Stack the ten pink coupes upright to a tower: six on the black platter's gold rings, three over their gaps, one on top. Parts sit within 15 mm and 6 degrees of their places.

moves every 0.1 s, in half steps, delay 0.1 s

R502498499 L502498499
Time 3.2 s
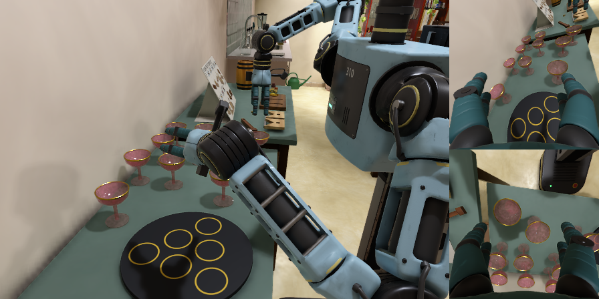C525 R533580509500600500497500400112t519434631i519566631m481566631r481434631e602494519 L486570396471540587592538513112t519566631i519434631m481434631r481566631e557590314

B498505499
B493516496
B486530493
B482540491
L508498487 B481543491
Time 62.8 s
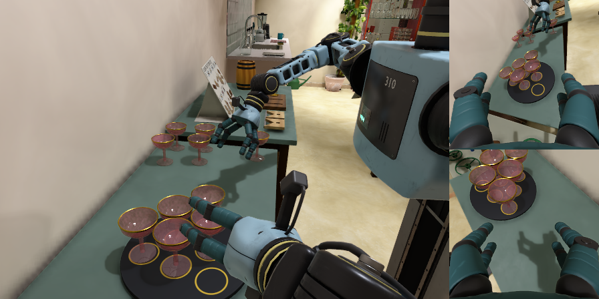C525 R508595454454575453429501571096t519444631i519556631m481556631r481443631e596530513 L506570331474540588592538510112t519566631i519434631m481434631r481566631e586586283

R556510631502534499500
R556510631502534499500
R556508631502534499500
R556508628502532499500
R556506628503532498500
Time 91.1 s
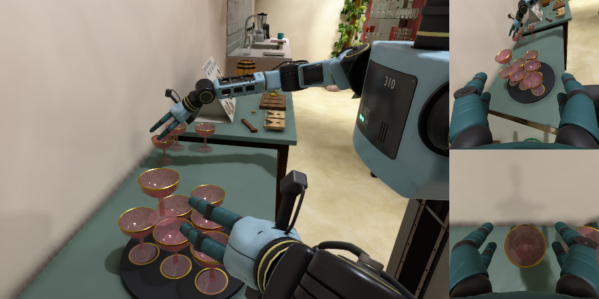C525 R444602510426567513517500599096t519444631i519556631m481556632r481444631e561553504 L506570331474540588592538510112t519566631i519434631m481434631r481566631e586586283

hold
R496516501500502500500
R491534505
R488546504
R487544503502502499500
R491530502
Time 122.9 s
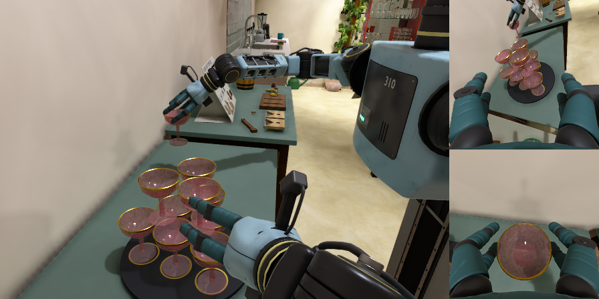C525 R461576480422563500500500600076t519454631i519546631m481548631r481452631e574543511 L506570331474540588592538510112t519566631i519434631m481434631r481566631e586586283

R527438371500462500500r500511500
R527438371500462500500m500488500
R527438368500460500500r500512501
R528438370499462498500e451498482
R528440370498462501500m500487500
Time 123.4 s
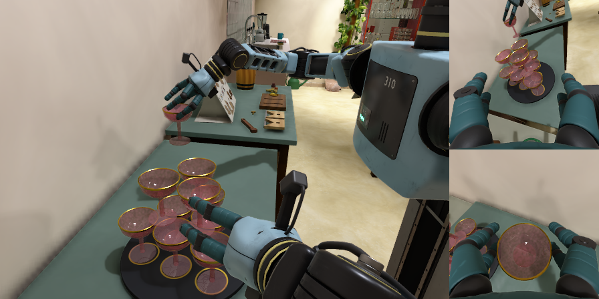C525 R467562450426563478471500596076t519454631i519546631m481548631r481452631e567544509 L506570331474540588592538510112t519566631i519434631m481434631r481566631e586586283

R528442370498464501500r500513500
R528446370500464500500
R530448368500464500500
R530454368500466500500m500487500r500514500
R530460366498466501500m500486500e427494448
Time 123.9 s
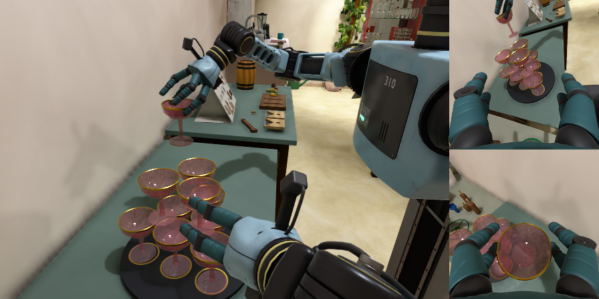C525 R472552423433563460449500586076t519454631i519546631m481548631r481452631e553544501 L506570331474540588592538510112t519566631i519434631m481434631r481566631e586586283

R530468363498468501500e425494439
R530478366498470501500e430494438
R530490368499472498500r500515500e433498433
R526502384499476498500m500485500
R523510406500482500500
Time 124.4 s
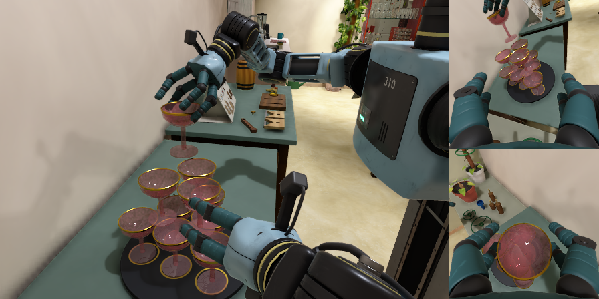C525 R478548396443563448432500574076t519454631i519546631m481547631r481452631e539543489 L506570331474540588592538510112t519566631i519434631m481434631r481566631e586586283

R515516435498488501500
R506520462r500516500
R499524483
R497528492m500484500
R498526497
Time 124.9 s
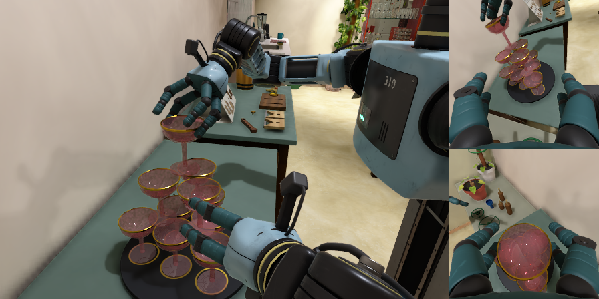C525 R479552386446563444429500570076t519454631i519546631m481547631r481452631e535545483 L506570331474540588592538510112t519566631i519434631m481434631r481566631e586586283

R500522500r500517500
R503514500
Rm500483500
hold
R502500503
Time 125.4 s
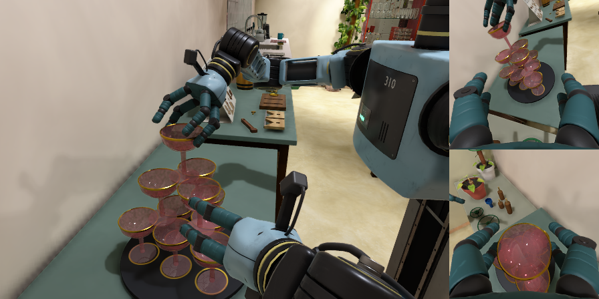C525 R479555386446563444429500570076t519454631i519546631m481547631r481453631e536547484 L506570331474540588592538510112t519566631i519434631m481434631r481566631e586586283

Rr500518500
hold
Rm500482501
hold
Rm500482500r500518500
R502500503m500481500r500519500
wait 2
R504498502m500481499
Rr500519499
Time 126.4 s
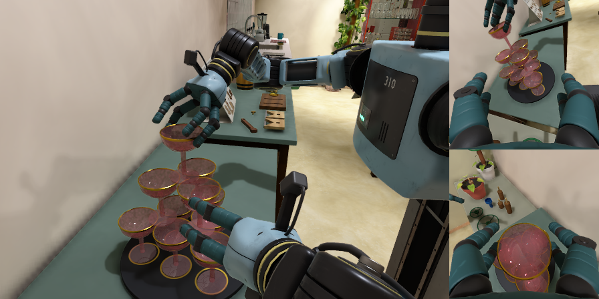C525 R479556387446563444429500570076t519454631i519546631m481547631r481453631e536547484 L506570331474540588592538510112t519566631i519434631m481434631r481566631e586586283

Rm500480499
hold
Rt500493500i500507500m500487501r500513501
Rt500490500i500510500m500492502r500508503
Rm500494502r500506503
Rm500495502r500504503
Rm500496502r500503502
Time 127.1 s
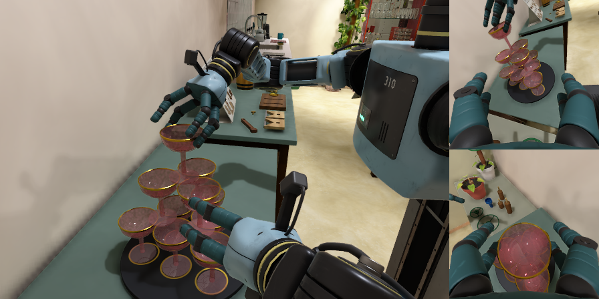C525 R479555387446563444429500570095t519444631i519555631m481549633r481451633e536547484 L506570331474540588592538510112t519566631i519434631m481434631r481566631e586586283

Rm500498501r500502501
Rm500499501r500501500
Rm500501500r500499499
Rm500502500r500498499
Rm500503499r500497499
Rm500504499r500495499
Rm500505498r500495498
Rr500495499
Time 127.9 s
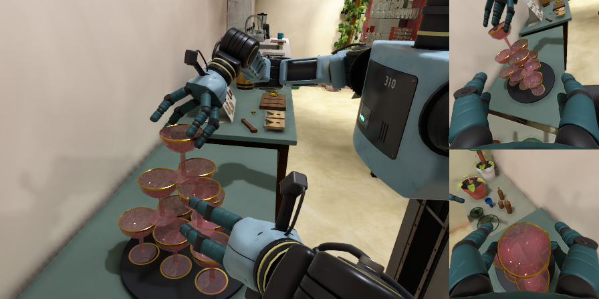C525 R479555387446563444429500570096t519444631i519556631m481553633r481447632e536547484 L506570331474540588592538510112t519566631i519434631m481434631r481566631e586586283

R501490502m500503499r500497499
R501474502
R510456513
R521444534
R538442562e532472548
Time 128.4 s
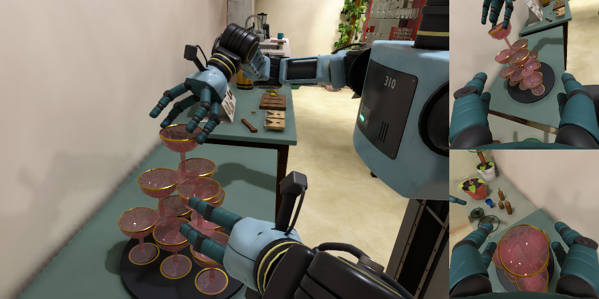C525 R479552387446563444429500570096t519444631i519556631m481556631r481444631e535546484 L506570331474540588592538510112t519566631i519434631m481434631r481566631e586586283

R551448589e555474568
R559458603e574478579
R561470605
R552480591
R542488571
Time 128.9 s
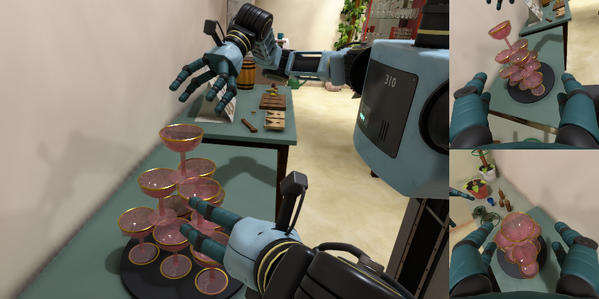C525 R489542405445562444429500570096t519444631i519556631m481556631r481444631e550541500 L506570331474540588592538510112t519566631i519434631m481434631r481566631e587586283

R528494546
R517496525
hold
hold
hold
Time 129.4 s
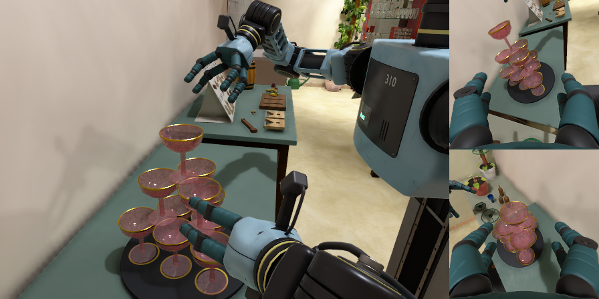C525 R493541413446563444429500570096t519444631i519556631m481556631r481444631e556540504 L506570331474540588592538510112t519566631i519434631m481434631r481566631e587586283

hold
hold
hold
hold
hold
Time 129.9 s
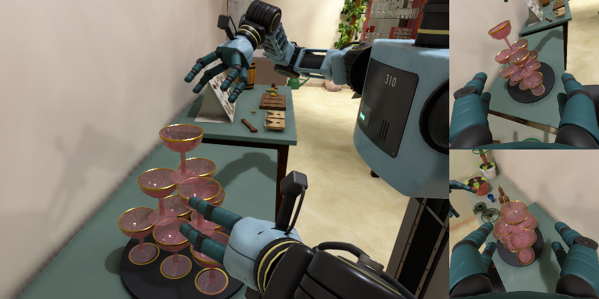C525 R493541413446563444429500570096t519444631i519556631m481556631r481444631e556540504 L506570331474540588592538510112t519566631i519434631m481434631r481566631e587586283

hold
hold
hold
hold
hold
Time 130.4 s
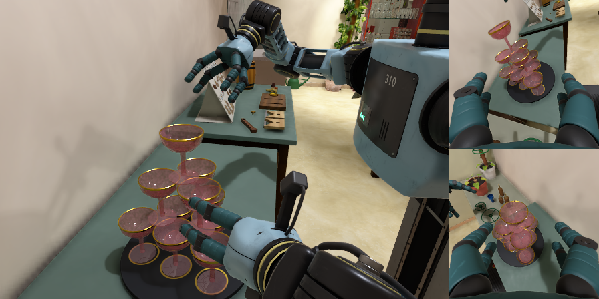C525 R493541413446563444429500570096t519444631i519556631m481556631r481444631e556540504 L506570331474540588592538510112t519566631i519434631m481434631r481566631e587586283

done
